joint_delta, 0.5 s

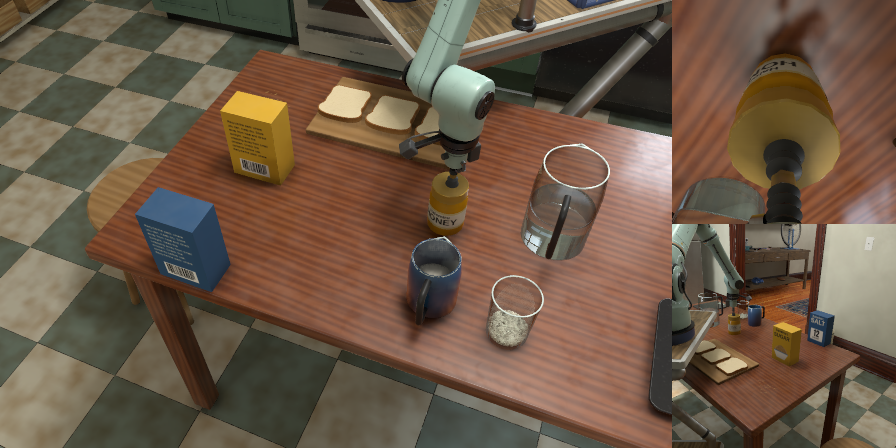R joints -92 55 -29 109 -128 -30 22, 406 478 111, 0 0 -100, 7 -100 0, 0. Camera 872 1163 924, -21 -63 -75, -93 37 -4

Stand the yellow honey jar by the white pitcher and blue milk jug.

R502502503500502503498540
